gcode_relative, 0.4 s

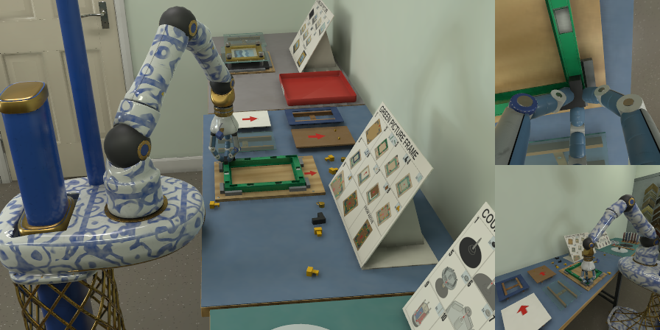R 298 408 45, -1 0 -100, -76 65 0, 12, tips 0 -13 145, 12 8 146, -13 8 145. Base. Camera 288 -1356 901, 4 89 -45, 100 -6 -4

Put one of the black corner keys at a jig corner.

G91 G1 X0.0 Y0.0 Z0.0 A0.0 B0.0 C0.0 S12.8
M100 (thumb) 0.0 -13.9 6.8
M100 (index) 17.0 10.2 10.0
M100 (middle) -18.1 9.3 10.2
